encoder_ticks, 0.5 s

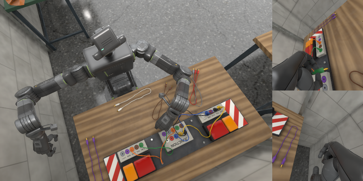R joints 131 87 -87 112 -102 96 -138, 422 -469 1042, 0 0 -100, 92 -38 0, 15, tips 17 26 107, 17 68 108, 6 43 74, -10 40 66, -22 39 59. L joints 87 36 -48 92 84 -86 -23, 562 130 986, 16 6 -98, -34 94 0, 2, tips 17 -35 106, 18 -57 109, 6 -45 63, -10 -44 56, -22 -42 51. Torso joints 185. Base. Camera 547 -2 1781, -30 9 -95, 40 92 -4
3537,3039,1058,3318,884,3135,481,15,17,26,107,17,68,108,6,43,74,-10,40,66,-22,39,59,3042,2452,1497,3090,3009,1065,1787,2,17,-35,106,18,-57,109,6,-45,63,-10,-44,56,-22,-42,51,185,0,0,2048

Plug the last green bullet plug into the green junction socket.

3537,3039,1057,3319,883,3135,481,15,17,25,107,17,68,108,6,43,74,-10,40,66,-21,39,59,3045,2517,1464,3222,2792,1124,1860,0,19,-48,99,22,-42,100,6,-45,63,-11,-44,56,-21,-41,51,185,0,0,2048
